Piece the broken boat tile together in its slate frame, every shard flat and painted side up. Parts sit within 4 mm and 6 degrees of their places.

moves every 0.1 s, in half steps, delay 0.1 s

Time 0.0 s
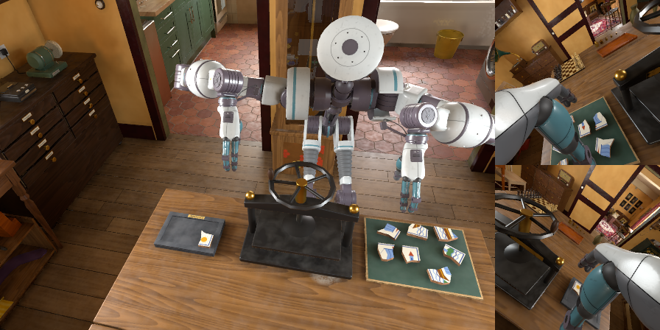C542 R476695485500600499488499401119t521486652i530630654m506630655e422681603 L615715448500600500512500599119t522514652i530370654m506370654e727698494

hold
R500496500 L500496500
R500490500e502486503 L500490500e494508494
R501480502e501474506 L501480502e489508493
R501470502e502462508 L501472502e490500494
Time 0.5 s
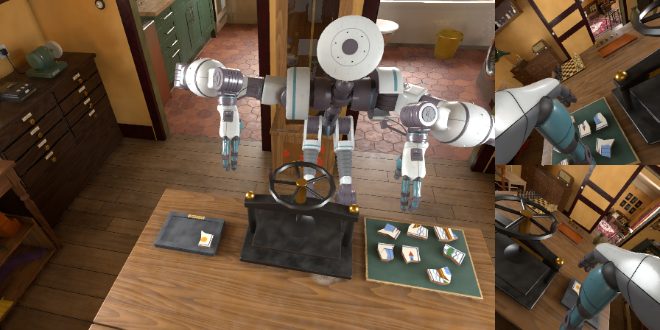C542 R476694485500600499488499401119t521486652i530630654m506630655e422680603 L615714448500600500513500599119t522514652i530370654m506370654e726698494

R501462502e504450511 L500462500e488490495
R499456503e507442512 L500456500e487486494
R500454500e506444510 L498454501e487482494
R499460498e505452509 L500460500e489480497
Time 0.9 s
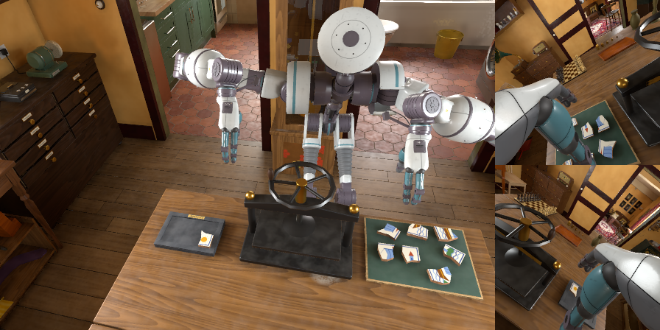C542 R476685486500600499488499401119t521486652i530630654m506630655e423670605 L615705448500600500513500599119t522514652i530370654m506370654e724697493

R499466498e502456508 L500466500e493480500
R500460500498500501500e503452510 L500460500e493476500
R501460502e503450510 L500460500e494472501
R501456502e505446509 L500456500497500499500e494468501
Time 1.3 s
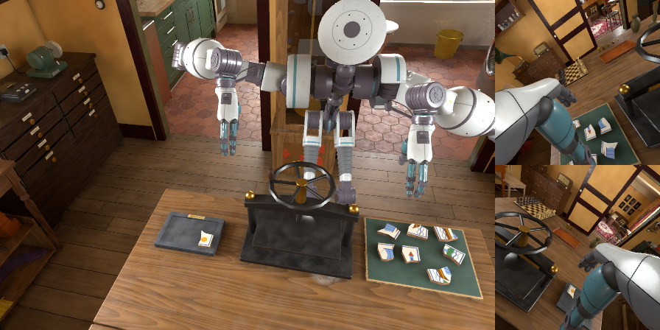C542 R476677485500600499488499401119t521486652i530630654m506630655e424659607 L615696448500600500512500599119t522514652i530370654m506370654e722692492

R500458500e505448509 L500458500e494468501
R500464500e504454507 L500464500500500500500e494472501
R500466500e502456508 L500466500e495472503
R500458500499500498500e503448510 L500458500e495466503
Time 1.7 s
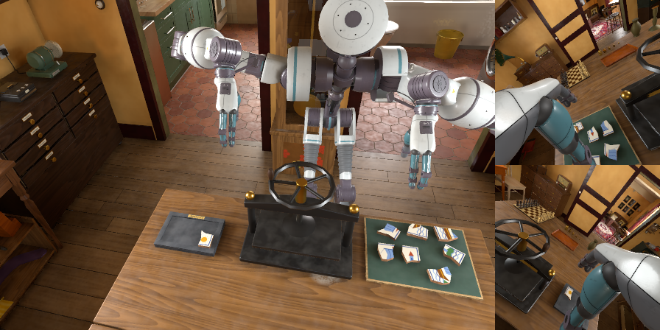C542 R476668486500600499488499401119t521486652i530630654m506630655e425648608 L615688448500600499513501599119t522514652i530370654m506370654e721686492

R500452500e506440510 L500452500e495462503
R498450501e506440510 L501450502e494462501
R500454500e505444509 L501456502e495466503
R500460500e505446509 L500460500e496466505
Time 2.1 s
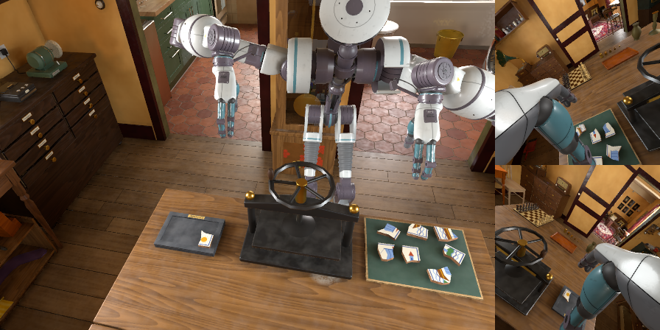C542 R476658486500600498488498401119t521486652i530630654m506630655e426635610 L616678448500600499512501599119t522514652i530370654m506370654e719678493

R500458500e505444509 L497458499e496464505
R501454502498500501500e506442510 L498452501498500501500e494460506
R501456502e506442510 L501454502e498462508
R501458502e506442510 L501458502e496464509
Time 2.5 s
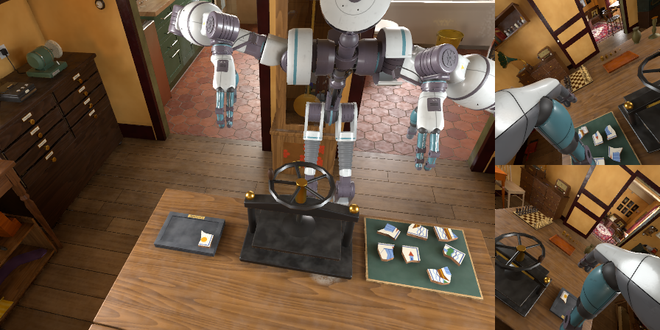C542 R476649486500600498488498401119t521486652i530630654m506630655e427623612 L615668448500600499512501599119t522514652i530370654m506370654e718671494

R501458502e506440510 L500460500e496462509
R500458500e507436512 L500458500e497460511
R498460501e509436511 L500460500499500498500e496460514
R498458501e510432513 L500458500e495460515
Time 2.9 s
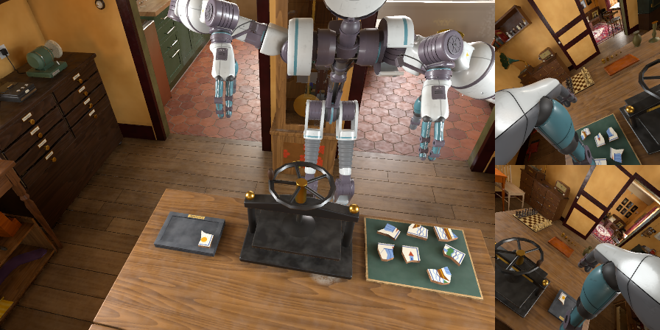C542 R476640486500600498488498401119t521486652i530630654m506630655e429610614 L615660449500600499512501599119t522514652i530370654m506370654e718663496

R500458500e512428514 L500458500e496460516
R500462500e511430512 L500464500e495466519
R502470499e512430509 L500470500e495470524
R501478497500500500500e512432509 L501478497500500500500e496472525
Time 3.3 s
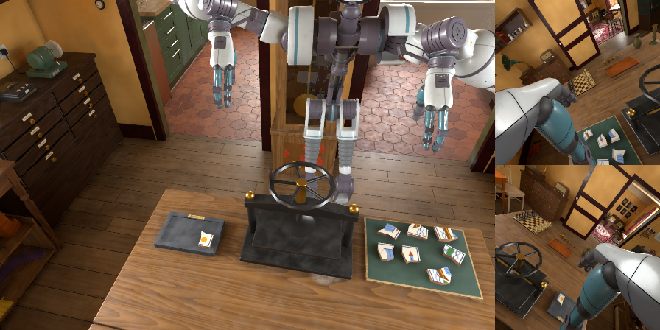C542 R476632486500600498488498401119t521486652i530630654m506630655e432595617 L615651449501600499513501599119t522514652i530370654m506370654e716654499

R498490497502500499500e511450503 L501492497503500501500e494488517
R499502494 L501506497e492510507
R499504494 L498508497e492514498
L498500497500500500500
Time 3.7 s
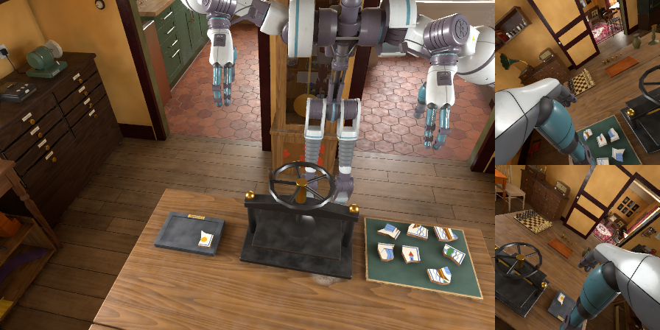C542 R476631485500600500488500401119t521486652i530630654m506630655e434584617 L616651448500600500513500599119t522514652i530370654m506370654e715652503

hold
R500494504500500500500
hold
L500504500500506500500t500497501i500503501m500504500
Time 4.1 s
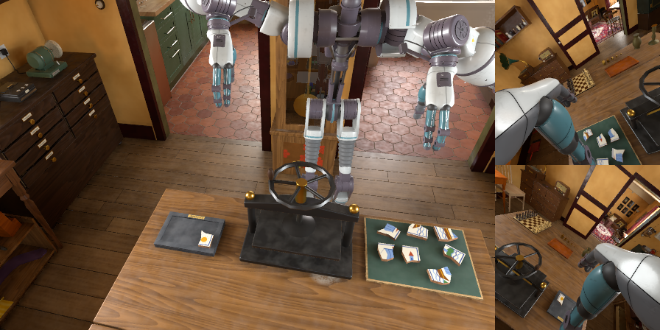C542 R476631485500600500488500401119t521486652i530630654m506630655e434584617 L615651448500600500513500599119t522514652i530370654m506370654e715653503

L500518496500516500500t500493501i500507501m500507500
L497540490500534500500t500490501i500510501m500510500
L496564486498554501500t500489500i500510500m500511500
L495584484498570501500t500490500i500510500m500511500
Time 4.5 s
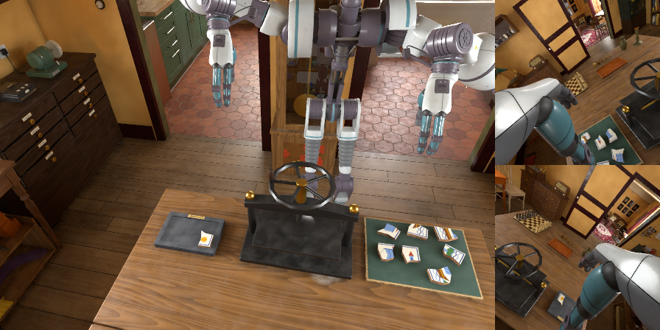C542 R476631485501600500488500401119t521486652i530630654m506630655e434584617 L614657447501600500530499595105t522505653i530380655m506378654e717656505

L497594483498580501500t499490500i500510500m500511500
L496598481499582503500t500494500i500504500m500505500
L495600480499582503500t500494500i500504500m500505500
L492602479501584502500t500497500i500501500m500501500
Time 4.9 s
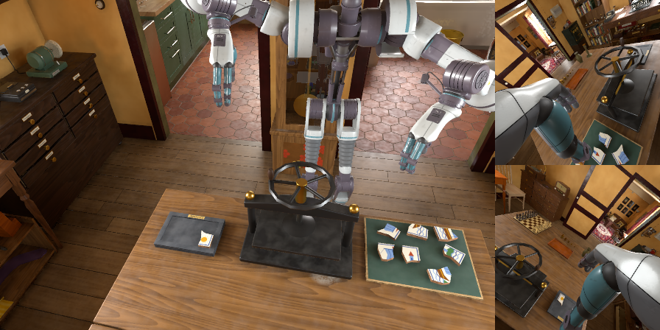C542 R476630485500600499488499401119t521486652i530630654m506630655e434584617 L614677443501600499577500564084t521494653i530389655m506390654e723667512

L491602480501584502500t500489500i500507500m500504500
L491602480501582502500t500499500i500501500m500501500
L493600481501582502500t500495500i500502500m500503500
L493600481501582502500t500504500i500499500m499500500
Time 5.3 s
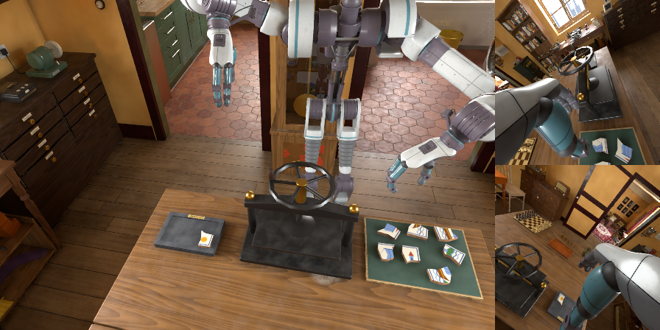C542 R476631485500600499488500401119t521486652i530630654m506630655e434584617 L612698439500600500600500508075t521488653i530393655m506392654e717677511

L493600481500582500500m500499500e426522460
L492600482499584498500i500499500m500499500e417514456
L491598480499584498500e409510453
L491598480501582497500e401506453
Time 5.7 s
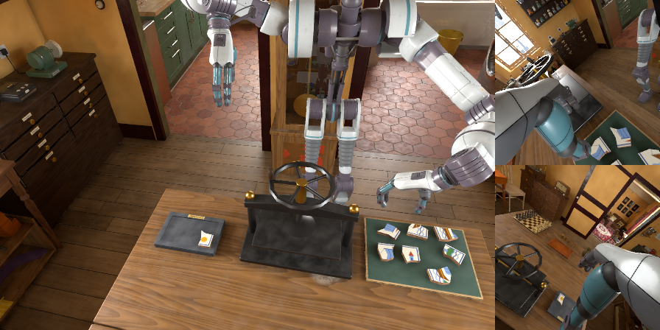C542 R476630485500600500488500401119t521486652i530630654m506630655e434584617 L611720435498600500586502449078t521491653i530393655m506392654e702683504

L493600481500582496500e397500453
L492598482500584496500e400480454
L491598480498584497500e400462451
L493592481498580497500e402464457
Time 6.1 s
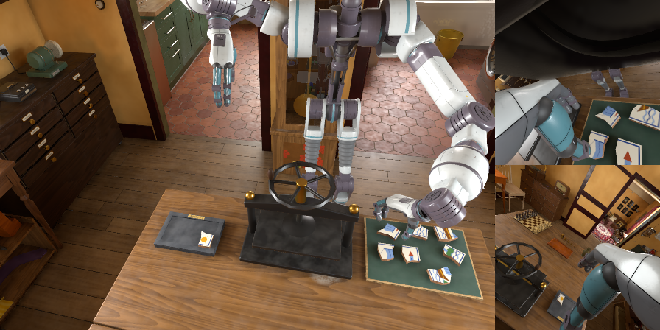C542 R476630485500600500488500401119t521486652i530630654m506630655e434584617 L609741431498600502541503409078t521491653i530392655m506392654e682683495

L494586482498574497500e402484471
L495572484497562495500e415498484
L497552488497548495500e437502490
L499528491497528495500e463500496
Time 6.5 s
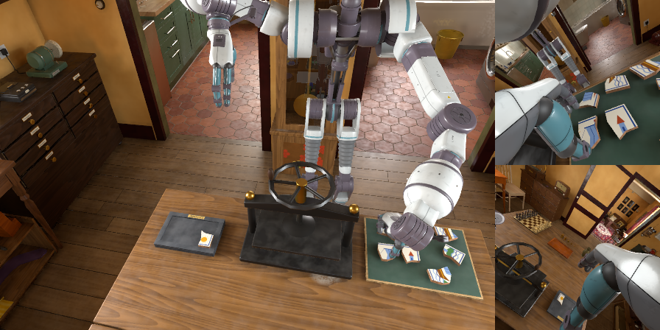C542 R476631485500600500488500401119t521486652i530630654m506630655e434584617 L608759428499600503492503400078t521491653i530392655m506392654e662679489

L501512497498512497500e486500499
hold
hold
L502502499i500499500
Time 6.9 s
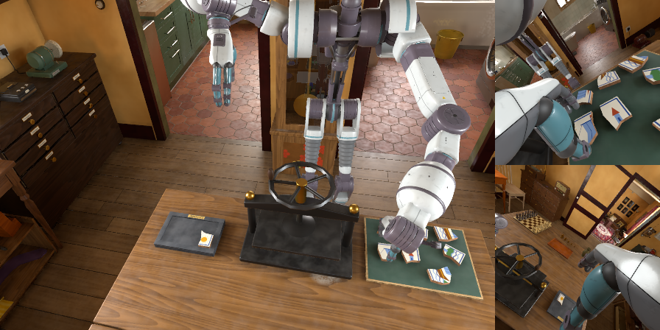C542 R476630485500600499488499401119t521486652i530630654m506630655e434584617 L607761428500600502483502401078t521491653i530392655m506392654e657679488

L502518499499500498500i500501500m500501500
L501534497498500497500t500498500m500502500
L502538499t500499500i500499500m500501500
L499526498t500495500i500501500m500501500
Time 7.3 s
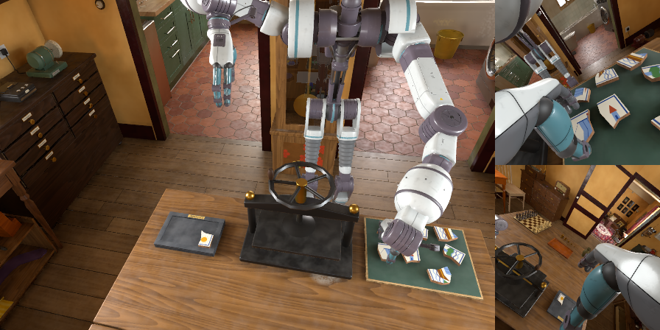C542 R476631485500600500488500401119t521486652i530630654m506630655e434584617 L608766427501600502484502401077t521490653i530393655m506393654e655681489

L500514500t500499500i500500499m500501500
L500506500t500496500i500504500m500505500
L502502499t500496500i500507500m500508500
Li500506500m500505500
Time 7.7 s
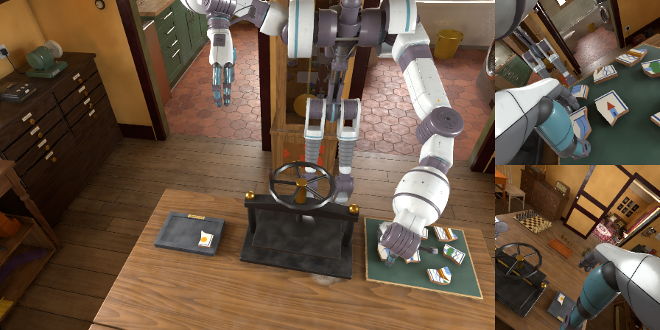C542 R476630485500600499488500401119t521486652i530630654m506630655e434584617 L608769427502600501484502401071t522487653i530395655m506396655e653682489

Lt500496500i500505500m500501500
L500500500t500501500i500505500m500499500
L500498500t500498500i500502500m500502500
L500490500t500493500i500504500m500504500
L499482503500498500500t500488499i500505499m500504499
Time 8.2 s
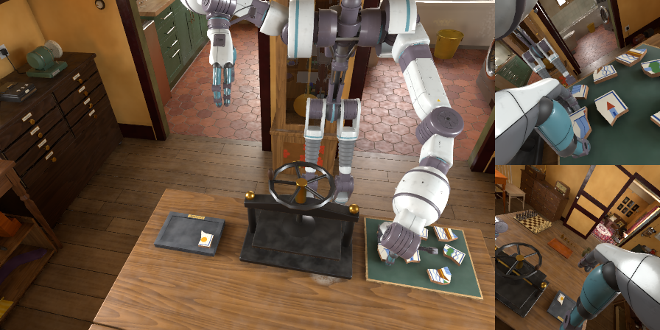C542 R476631485500600500488500401119t521486652i530630654m506630655e434584617 L608769427502600501484502401066t522486653i530401655m506399655e653682489

L497476511500490500500t500489499
L493474527500480500500t500489499i500507499m500505499
L485464555499462503500e586510517
L480454581499444503500e617518532
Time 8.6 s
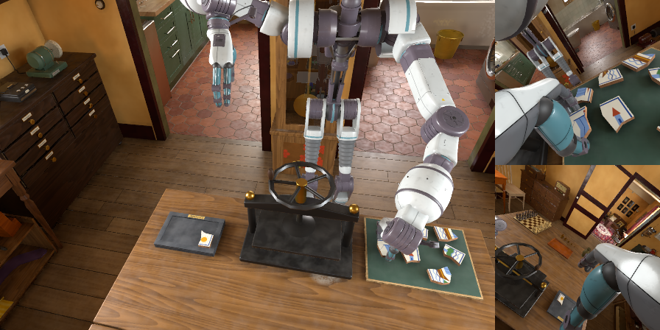C542 R476631485501600499488500401119t521486652i530630654m506630655e434584617 L607764430502600501491501400063t521484653i530401654m506400654e659682490

L476450602501430502500e632528544
L469454615502424503500e631536556
L462462619503422505500e624536567
L455468618503420505500e613532571
